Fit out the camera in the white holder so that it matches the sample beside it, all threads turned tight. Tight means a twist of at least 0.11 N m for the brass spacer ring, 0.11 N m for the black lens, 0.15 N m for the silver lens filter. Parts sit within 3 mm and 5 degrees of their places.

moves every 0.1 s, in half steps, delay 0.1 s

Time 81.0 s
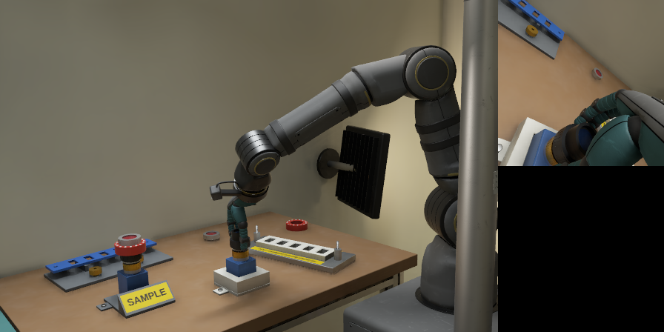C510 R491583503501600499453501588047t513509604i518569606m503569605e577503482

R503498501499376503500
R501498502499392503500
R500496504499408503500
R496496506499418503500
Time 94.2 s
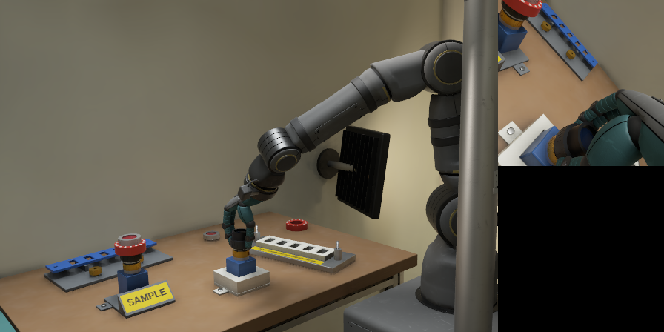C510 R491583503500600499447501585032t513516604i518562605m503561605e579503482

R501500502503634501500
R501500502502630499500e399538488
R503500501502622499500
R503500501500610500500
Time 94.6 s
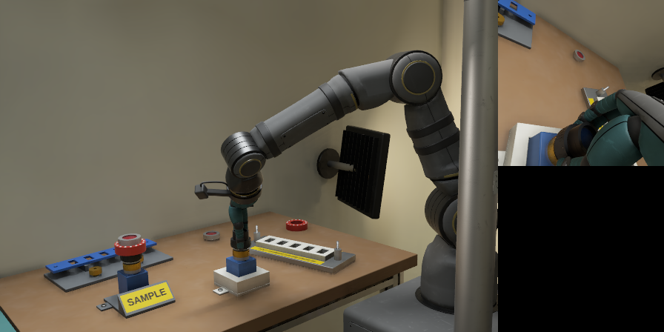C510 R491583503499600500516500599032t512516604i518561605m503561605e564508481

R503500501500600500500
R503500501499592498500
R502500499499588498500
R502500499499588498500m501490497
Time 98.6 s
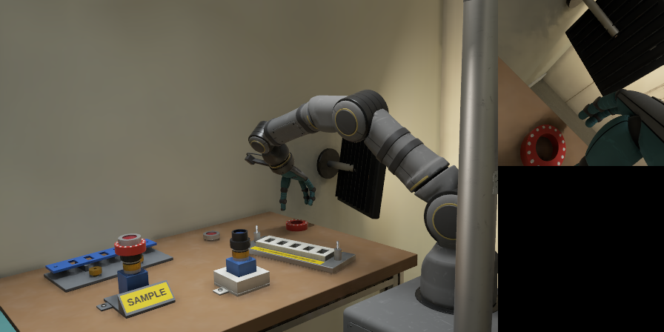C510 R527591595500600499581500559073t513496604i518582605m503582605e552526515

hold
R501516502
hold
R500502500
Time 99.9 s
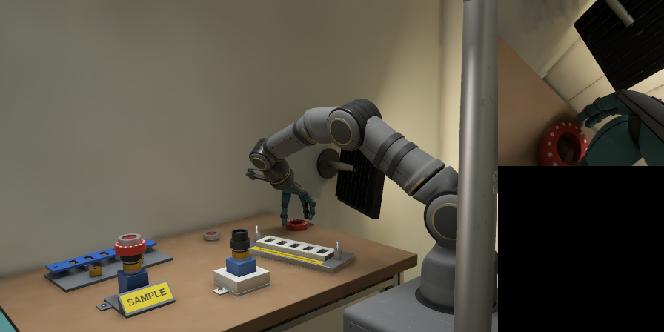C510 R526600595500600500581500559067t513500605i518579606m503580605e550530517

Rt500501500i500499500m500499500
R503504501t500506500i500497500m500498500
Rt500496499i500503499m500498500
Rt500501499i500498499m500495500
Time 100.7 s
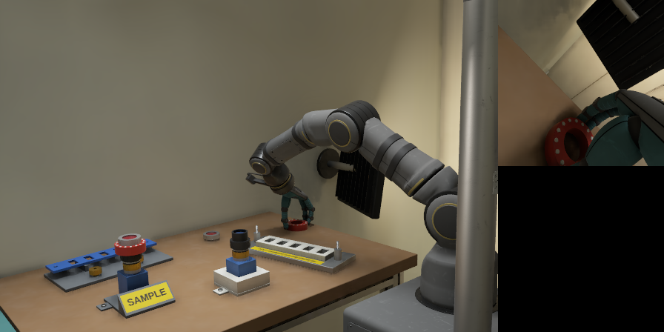C510 R526602595500600500581500559054t513506605i518573605m504572606e550530517

Rt500499500i500499500m500500499
Rt500506500i500497500m500499499
Rt500513499i500493500m500497499
Rt501518499i500490500m500495500
Rm500494500
Rt501517498i499488499m500492499
hold
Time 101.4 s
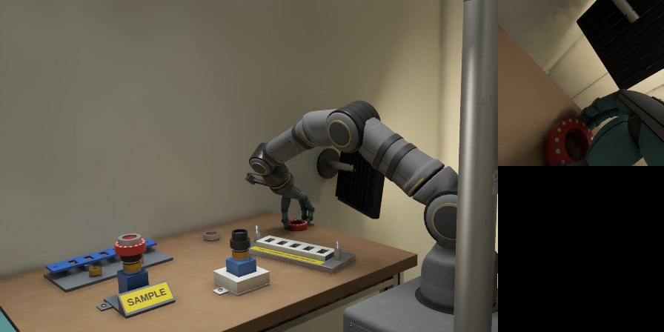C510 R526602595500600500581500559050t513508605i518571606m503572605e550530517

hold
R501474502500498500500
R499446498500496500500
R496406486500492500500
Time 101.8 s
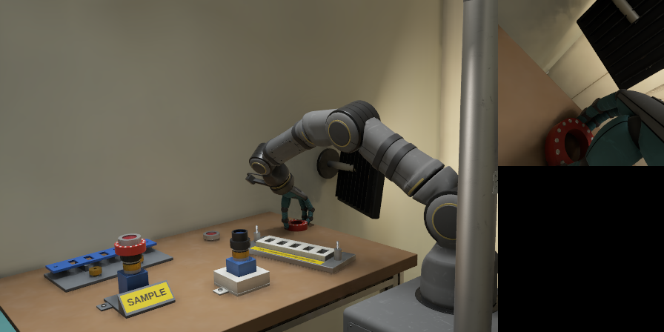C510 R526600595500600500581500559050t513508605i518571605m503571605e551529516

R489384465500490500500
R472390427500488500500
R458412389500488500500
R448436361500488500500
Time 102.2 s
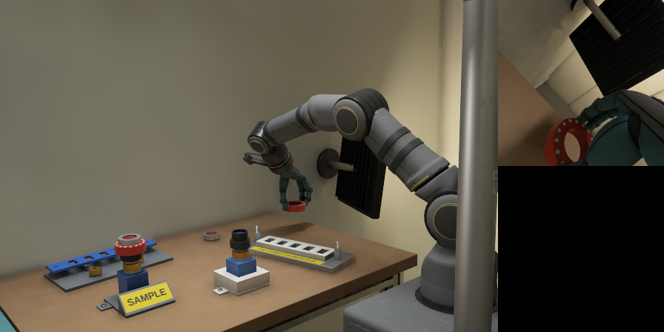C510 R524584589500600500577500563050t513508605i518571605m503571605e554520508

R444448348500488500500
R442452342500488500500
R441454340497488499500
R439456341497488499500
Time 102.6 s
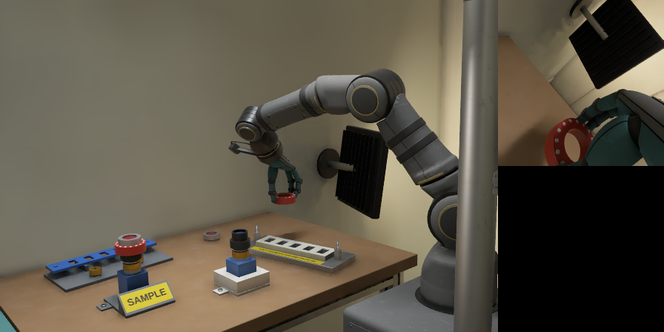C510 R515575565499600501573500568050t513508605i518571605m503571605e559512496

R439456341497488499500
R439456341497488499500
R440456338499488498500
R441456340499488498500
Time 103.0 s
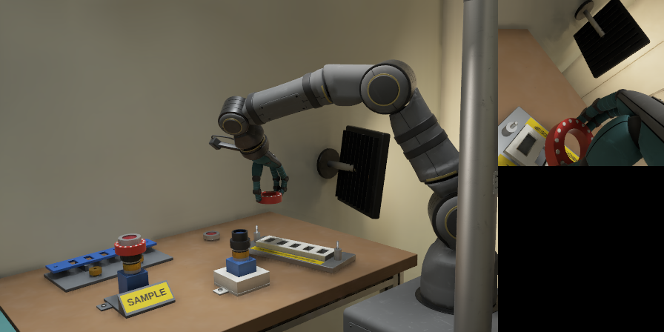C510 R505568540500600500568500573050t513508605i518571605m503571605e561509488

R441456340500488500500
R442458347498488501500
R447466359498488501500
R461492395497490499500
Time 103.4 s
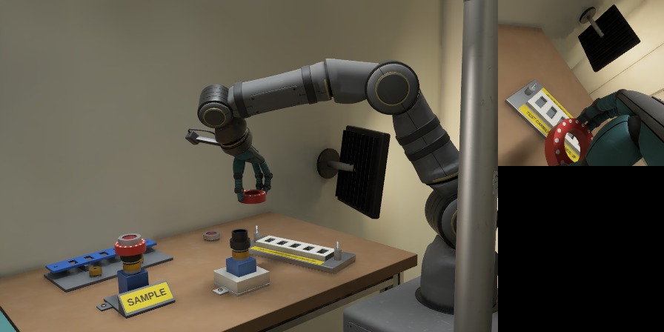C510 R495561515500600501563500578050t513508605i518571605m503571605e558510482

R476516434
R489524470498496501500
hold
hold
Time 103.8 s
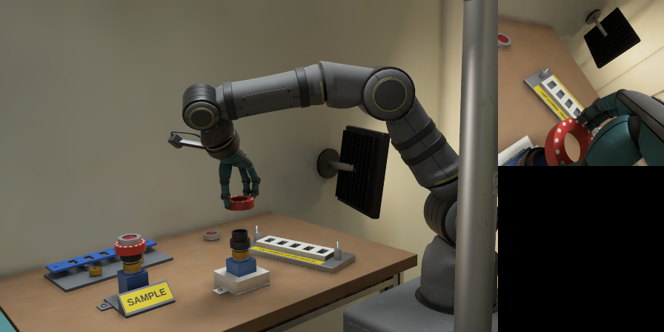C510 R491563503500600500560500580050t513508605i518571605m503571605e556512480

hold
hold
R501520502t500517498i500489499
R501540502
R501554502
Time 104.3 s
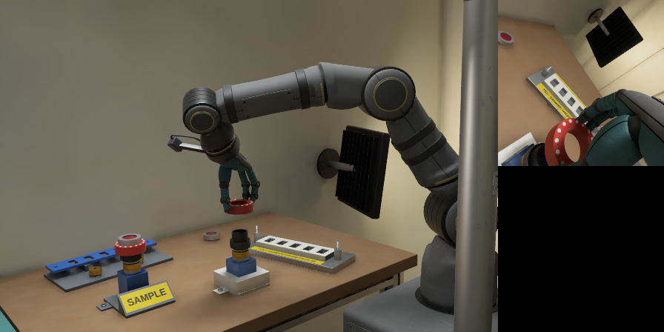C510 R491564503499600500560500580050t513508605i518571605m503571605e556512480

R501556502
R501546502
R501534502
R501520502
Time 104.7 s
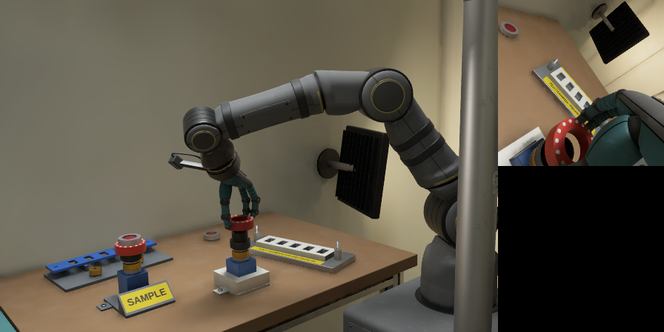C510 R491573503500600500560500580050t513508605i518570605m503571605e555513480

hold
hold
hold
hold
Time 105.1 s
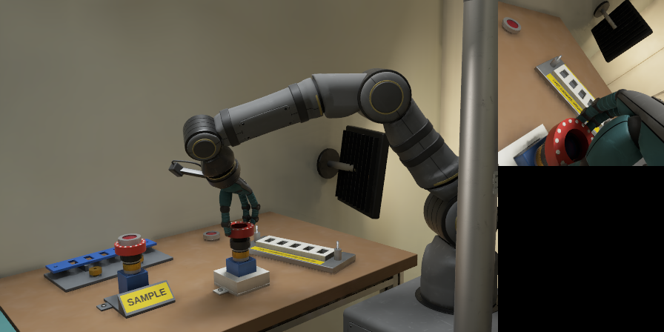C510 R491575503499600500560500580050t513508605i518570605m503571605e554513480

R503510501
R503518501t500513499i499492500m501495500
R501520502t500504500i500497500m500498500
Rt500499500i500501500m500501500
Rt500499500i500501500m500501500
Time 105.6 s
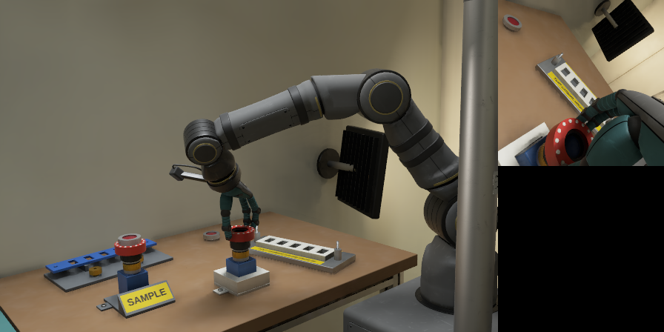C510 R491578503500600500560500580052t513507605i518571606m503571605e554513480

R501500502500500500500t500499500i500502500m500502500
Rt500498500i500502500m500503500
Rt500495500i500506500m500506500
Rt500494500i500506500
Rm500504500
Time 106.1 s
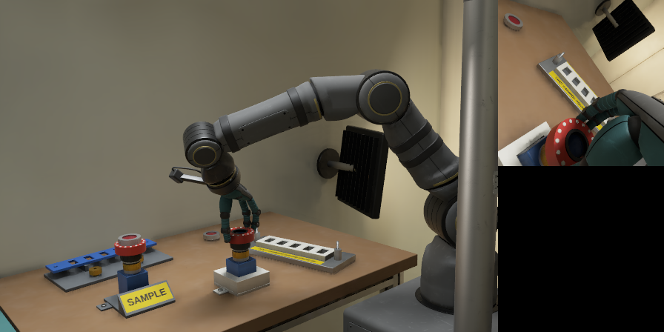C510 R491578503500600500560500580061t512503605i518576606m503576605e554513480

hold
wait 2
R503476503500488500500t500502500i500498500m500498500
R501452506500474500500t500504500m500499500
R495430528500456500500t500502500m500498500
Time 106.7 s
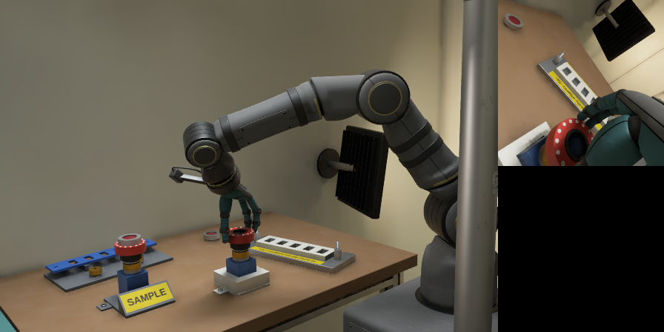C510 R491577503500600500557500582065t513500605i518578606m503578605e555512480

R487428556500446500500t500501500
R476458596500446500500t500507500i499495500m500497500
R468494627500454500500t500502500i500499500
R465524649502460499500t500503500i500498500
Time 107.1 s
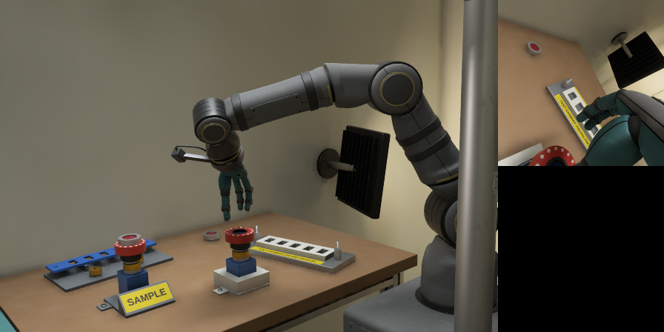C510 R488567512500600499533501594058t513505605i518575606m503576605e560510483

R462538657500464500500t500499500m500499500
R461544661501464502500
R461544661501466502500
R461546661501466502500
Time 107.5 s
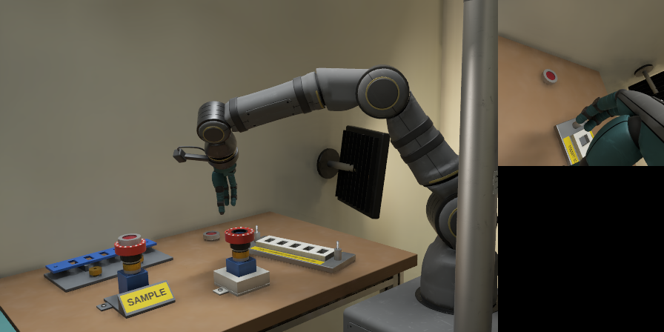C510 R482573536501600499513501599057t513505605i518574606m503575605e555513490

R461546661501466502500
R459546662501466502500
R462550658501466502500
R467562639502470504500
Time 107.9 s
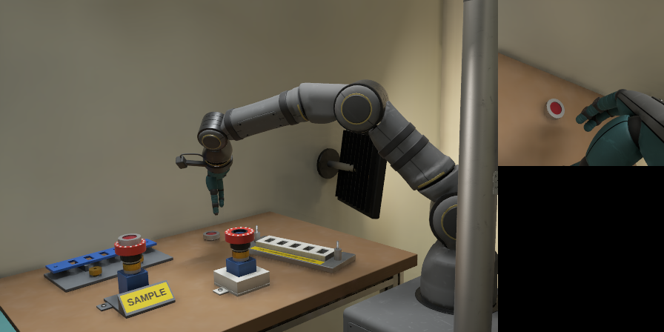C510 R475580561501600499495501600057t513505605i518574606m503575605e547523502

R475576612502476504500
R484580573
R493574538501492502500
R497552514
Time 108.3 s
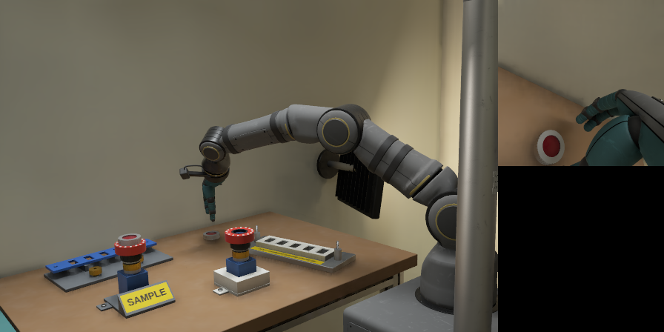C510 R471591578501600500482501598057t513505605i518574606m503575605e543533511

hold
hold
hold
hold
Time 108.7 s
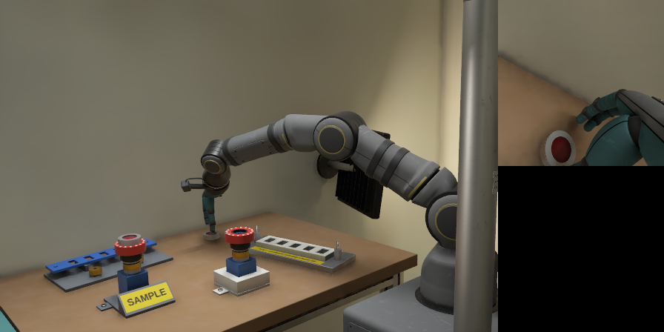C510 R471596579500600500481500598057t513505605i518574606m503575605e543534511

hold
R500512500t500501500
R498522501t500507500i500496500m500497500
R498530501t500501500i500501500m501500500
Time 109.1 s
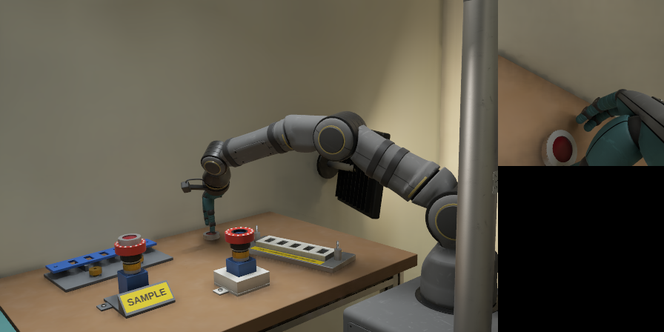C510 R471598579500600500481500598055t513506605i518573606m503574605e543534511

R498528501t500507500i500495500m500497500
Rt500499500i500499500m500498500
Rt500506500i500496500
Rt500498500i500501500
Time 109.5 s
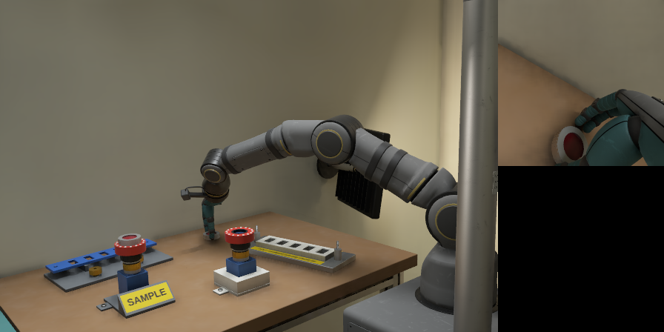C510 R470601579500600500481500598049t513510605i518571606m503572605e542536511

Rt500501500i500498500m500497500
Rt500504500i500496500m500495500
Rt500504500m500495500
Rt500504500i500495500m500495500
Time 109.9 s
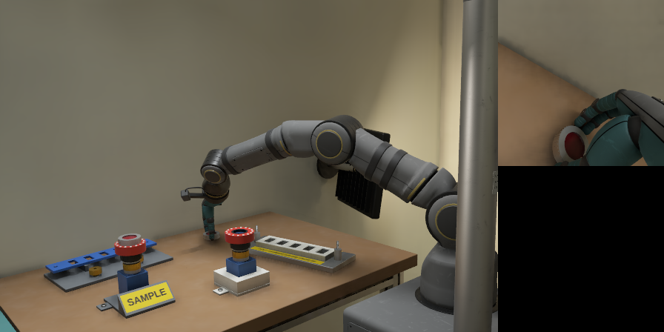C510 R470601579500600500481500598042t513513605i518567606m503567605e542536511

Rt500504500i500495500m500495500
Rt500504500i500494500m500495500
Rt500504500i500494500m500495500
Rt500501500i500498500m500499500
Rt500509498i500495499m500498499
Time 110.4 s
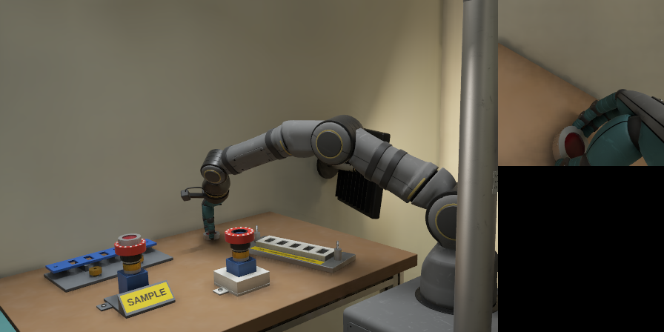C510 R470601579500600500481500598035t513514605i518562606m503562606e542536511

Rt501518496i499490497m500496498
Rt502522494i499487497m500494498
Ri499487497m500493498
Rt502521495i500486497m501492498
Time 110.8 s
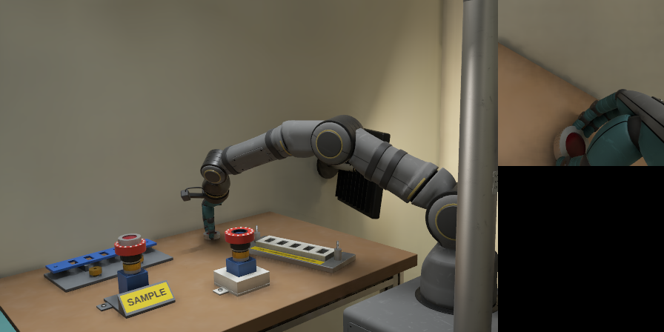C510 R470601579500600500481500598032t513517604i518562605m503563605e542536511

hold
Rt501520495
hold
hold
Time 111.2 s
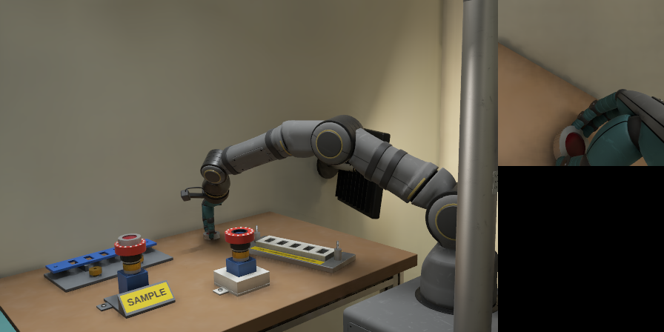C510 R470601579500600500481500598032t513517604i519561605m504562605e542536511

R503476501500494500500e511488506
R502448499500488500500e522474506
R506412489500478500500
R511388469500470500500
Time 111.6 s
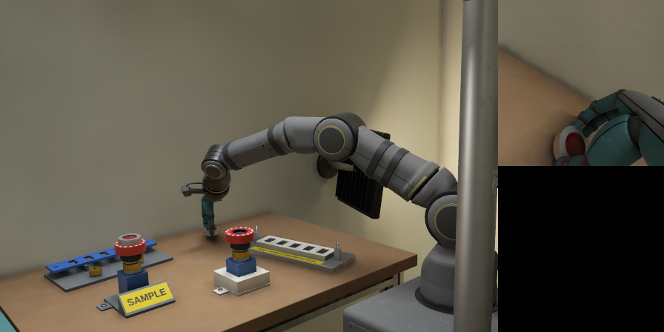C510 R471595579500600500476500597032t513517604i519561605m504562605e544532512

R522392429500464500500
R532408392500460500500
R538430363500460500500
R544442350500460500500
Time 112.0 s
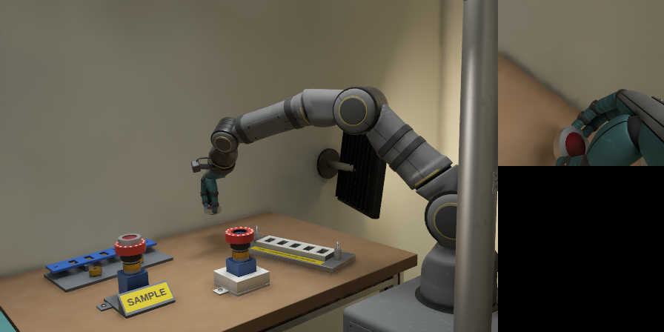C510 R474580565500600500457499590032t513517604i519561605m504562605e556517505

R545448343497460499500
R547450342497462499500
R547452342497462499500
R545452343499462498500
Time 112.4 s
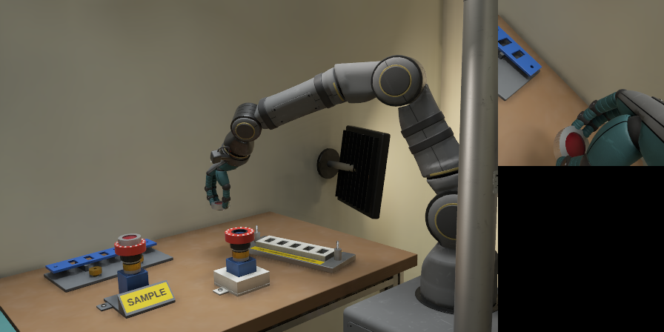C510 R481572540499600500438499579032t513517604i519561605m504562605e571506493

R545452343499460498500t503521495
R543454344499454498500
R543458353499434498500
R537464370499410498500
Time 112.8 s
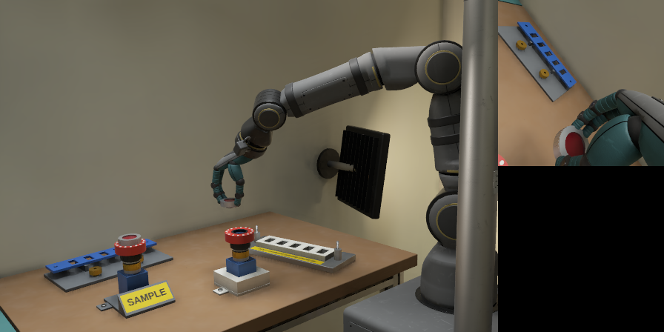C510 R488564515500600501420499561032t514517605i519561605m504562605e585502482

R527478407497390497500
R515488445497380499500
R505498476497372499500
R499502492496368502500
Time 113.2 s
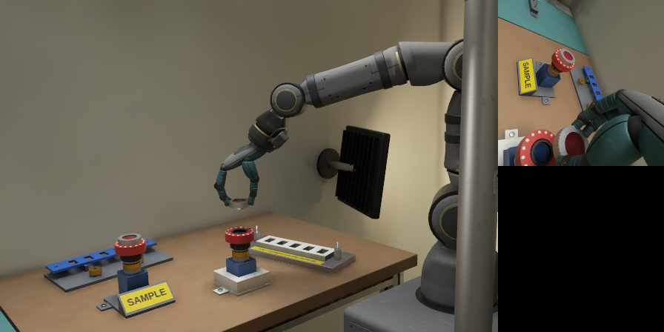C510 R492562503502600501401502512032t514517605i519561605m504562605e592502480

R497504499497366503500
R496506502497366503500
R497506503497366503500
R497508503496364502500
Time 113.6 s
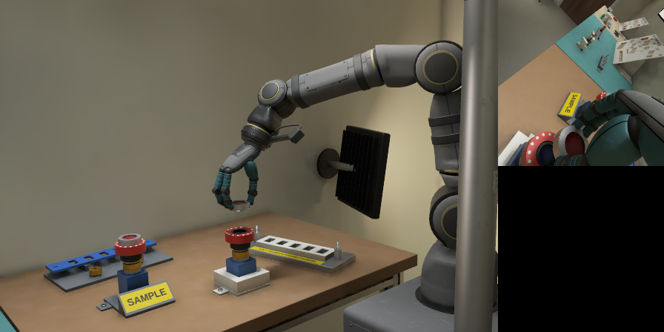C510 R492563502501600502423502436032t514517605i519561605m504562605e579503487

R499508503496364502500
R499508503496366500500
R501510502497372499500
R502510504497382499500
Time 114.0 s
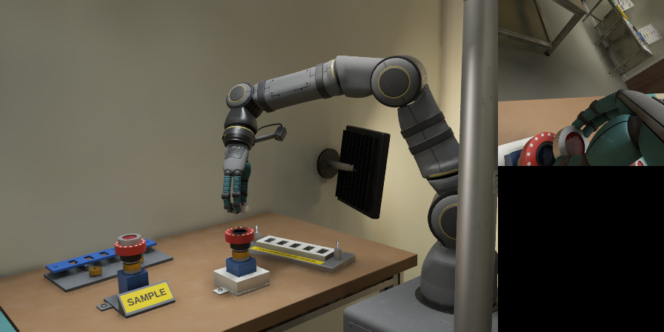C510 R491564502500600501478501402032t514517605i519561605m504562605e566508493

R502508504497400499500
R501504502499424498500
R501502502500452500500
Rt501521494i498486496
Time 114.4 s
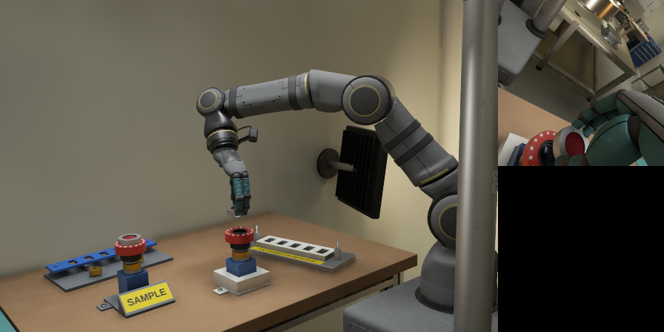C510 R491565503500600500533500406032t514517605i519561605m504562605e552517498

R501500502500490500500
hold
hold
hold
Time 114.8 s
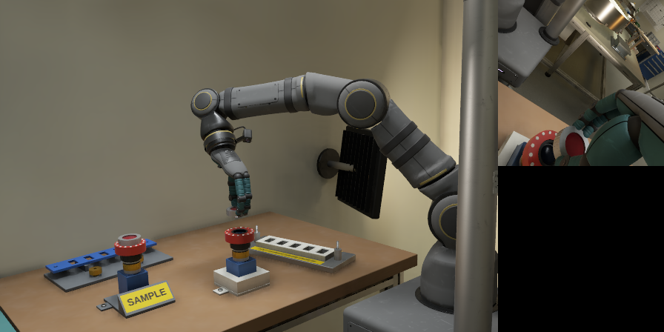C510 R491565503500600500538500407032t514517604i518561605m504562605e552517498

R503512503
R505526502
R506536504
R506540504
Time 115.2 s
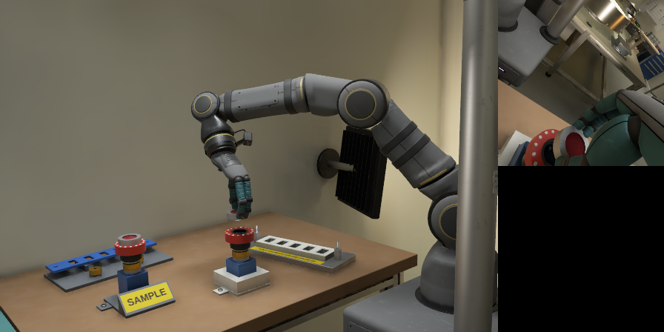C510 R492569503500600500537500407032t514517604i518561605m504562605e552517498

R503534503t500521495
R503526501
R503516501
R501508502500506500500
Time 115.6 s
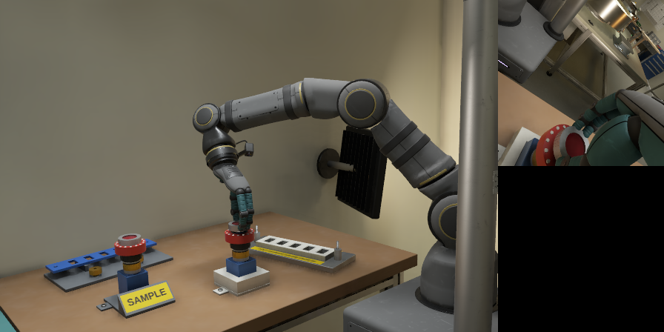C510 R492574503500600500537500407032t513516605i518561605m504562605e552517499

R501502502500532500500
R500502500500566500500
R500500500500600500500
R500500500500622500500
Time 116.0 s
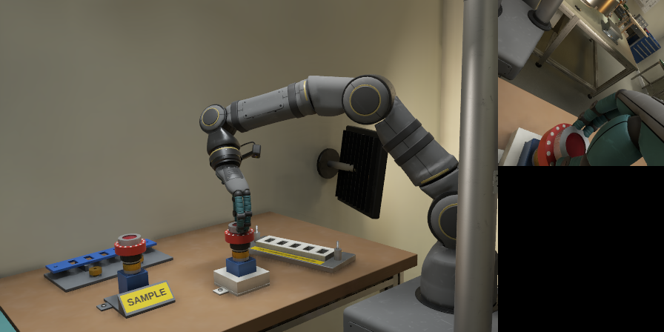C510 R492574503500600501511501401032t513516605i518561605m504562605e556514498

R500500500500634500500
R500500500499640503500
R498502501499640503500
R498502501499636503500
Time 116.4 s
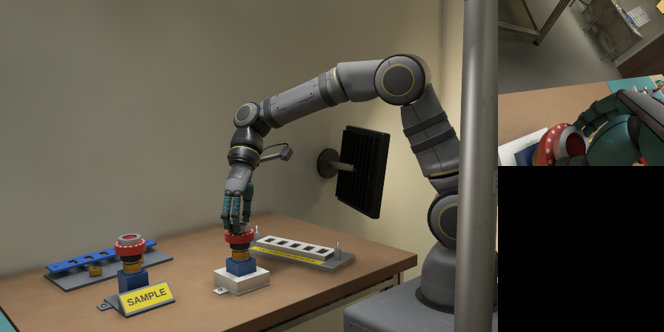C510 R492574502500600501440501420032t512516605i518561605m504562605e572505491

R499502503498624501500
R499500503500608500500
R500500504501592502500
R499500503501578502500
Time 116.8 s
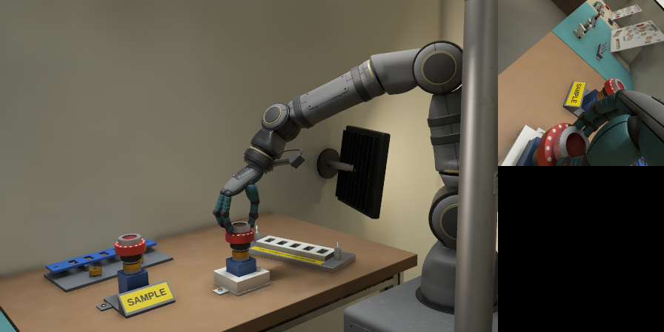C510 R492574502501600500404501471032t512516605i518561605m504562605e584502485

R497502503501568502500
R497502503500562500500
R497502503500558500500
R499502503500556500500
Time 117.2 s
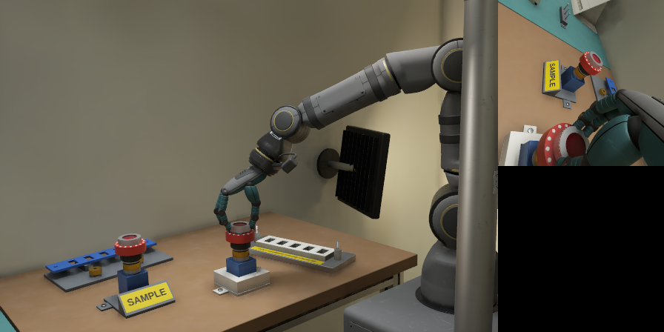C510 R491574502500600500400500508032t512516605i518561605m504562605e589502482

R499502503500554500500
R499502503502554499500
R500502504502554499500
R500502504502554499500t503522494i500487497
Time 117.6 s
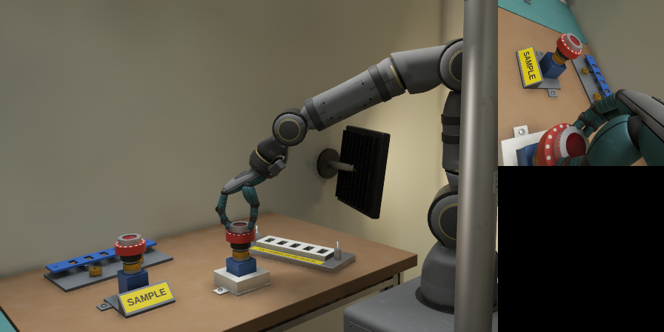C510 R491574502500600499407500537032t512516605i518561605m504562605e589502480

R500502504502556499500
R500502504502556499500
R500502504502560499500
R500500504500564500500
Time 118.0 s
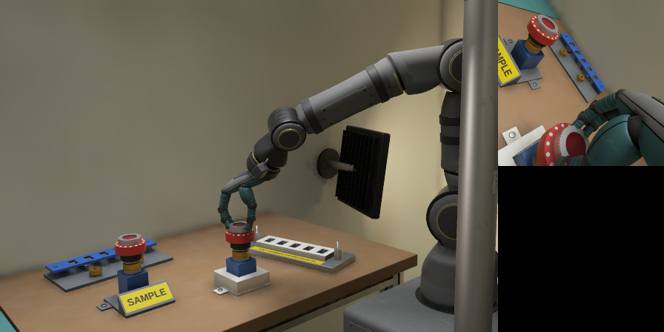C510 R491574502500600500422500563032t513517604i519561605m504562605e587502480

R500502504500572500500
R500502504502584499500
R501502506501602497500
R501502506501618497500e403524527
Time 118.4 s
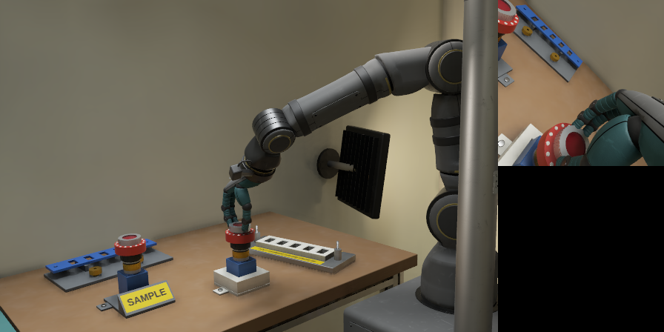C510 R491574502500600499450500587032t513517604i519561605m504562605e583502482

R501502506502630499500
R502502505502636499500
R502502505501640497500
R504502505501640497500
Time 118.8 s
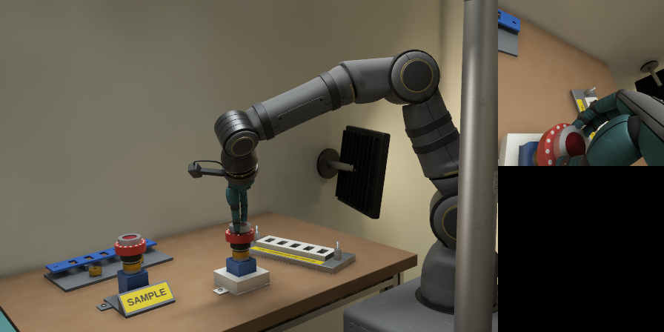C510 R491574503498600499527501596032t513517604i519561605m504562605e563508487

R503502503500634496500
R503502503500622496500t502516497i498490498m500494499
R503502503500592496500t501505499i499496499m500498499
R503500501501558497500t500499500i500501500m500501500
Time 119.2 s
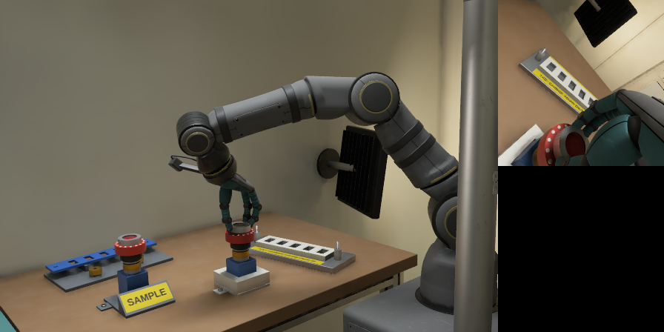C510 R491574503499600500578501563032t514516605i518561605m504562605e552515488

Rm500502500
R503500501t500499500i501502500m500503500
Rt500499500i500503500m500503500
Rt500495500i500506500m500506500
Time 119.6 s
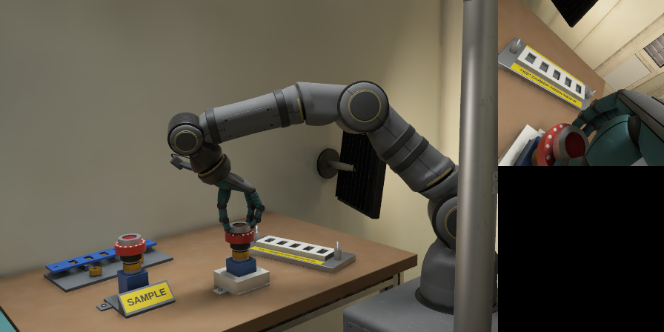C510 R491574503500600500588500548038t514514605i519564605m504565605e548519489

Rt499493500i499507500
Rt499495500i499505500
Ri499502500
R503498501500482500500t500500499
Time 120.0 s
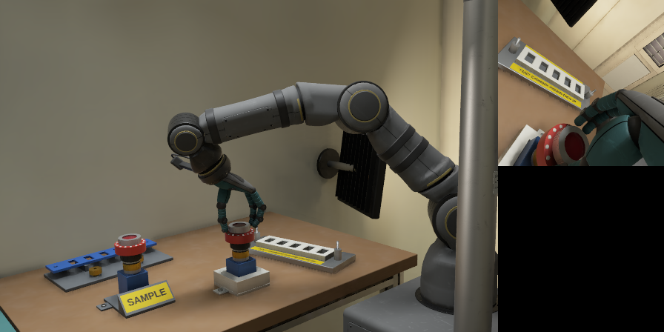C510 R491574503500600500588500548049t513508605i518570605m504570605e548519489

R502496499500448500500t500501500
R501496497500410500500
R502496499500380500500
R502496499500364500500
